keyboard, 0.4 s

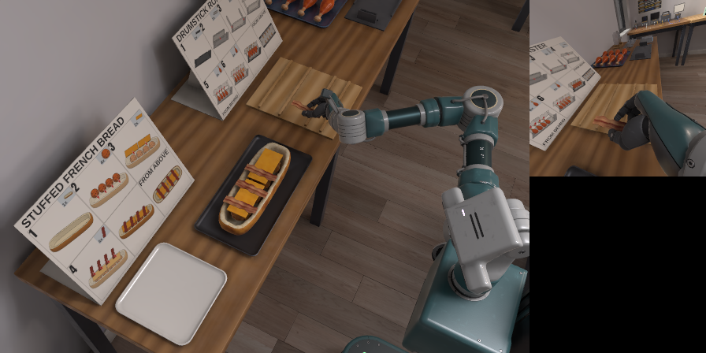R 154 1102 1018, -67 66 35, 46 0 89, 8, tips 15 31 124, 15 62 125, 6 45 63, -11 43 56, -22 42 51. Base. Camera 1212, 2 82 58, 100 -3 0

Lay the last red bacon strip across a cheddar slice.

> a50 f2 s78 i2 j3 x8
